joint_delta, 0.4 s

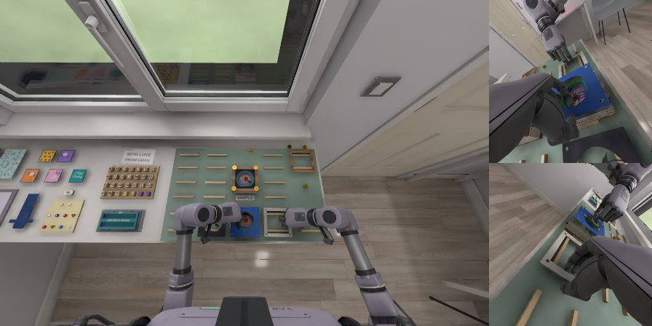R joints -23 28 107 -117 78 92, 234 -205 28, 0 -1 -100, 2 100 -1, 25, tips 15 27 124, 22 67 125, 5 67 125, -11 40 66, -27 38 59. L joints -21 -4 116 -147 91 102, 247 48 59, -5 -1 -100, -19 98 0, 7, tips 15 -30 108, 22 -59 109, 5 -44 66, -12 -42 58, -28 -40 53. Torso joints 667. Base. Head 0 69. Camera 216 0 814, 36 0 -93, 0 -100 0

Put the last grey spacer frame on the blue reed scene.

R500500500500500500499t500500500i500500500m500500500r500500500l500500500 L499501493501492496493t501495498i500504498m500500500r500500500l500500500 B500500500 E499500
